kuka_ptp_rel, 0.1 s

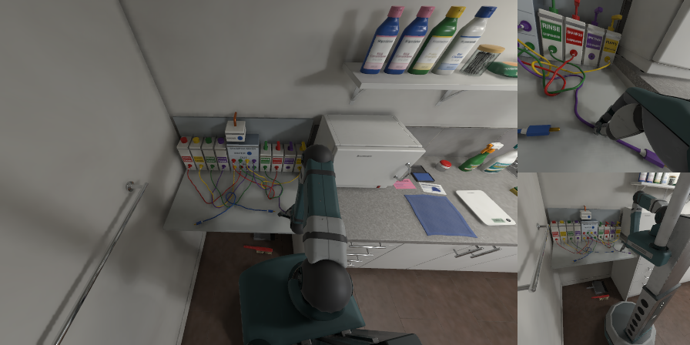R joints 17 73 126 -65 38, 465 -88 866, 34 28 -90, 69 -72 4, 0, tips 15 42 125, 17 50 125, 7 45 63. Torso joints 842. Base. Head -10 49. Camera 16 160 1790, 64 -11 -76, -17 -99 0

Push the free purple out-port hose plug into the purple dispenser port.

PTP_REL {A1 -1.31, A2 -0.05, A3 -0.37, A4 0.43, A5 0.03}
